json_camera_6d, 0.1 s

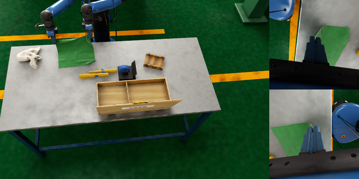R -596 -361 1697, -6 57 82, -18 -82 55, 2. L -334 -404 1719, -5 62 79, 18 78 -60, 2. Base. Camera 2312, 8 -48 -88
{"right": {"position": [-0.596, -0.361, 1.697], "rotation": [-0.982, 0.116, -0.152, -0.181, -0.817, 0.548], "gripper": 0.002}, "left": {"position": [-0.334, -0.404, 1.719], "rotation": [0.982, -0.115, 0.153, 0.185, 0.779, -0.600], "gripper": 0.002}, "base": [0.000, 0.000, 0.000]}

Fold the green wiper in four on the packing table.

{"right": {"position": [-0.595, -0.355, 1.694], "rotation": [-0.982, 0.118, -0.149, -0.180, -0.828, 0.532], "gripper": 0.000}, "left": {"position": [-0.333, -0.399, 1.715], "rotation": [0.982, -0.117, 0.149, 0.183, 0.790, -0.585], "gripper": 0.000}, "base": [0.000, 0.000, 0.000]}
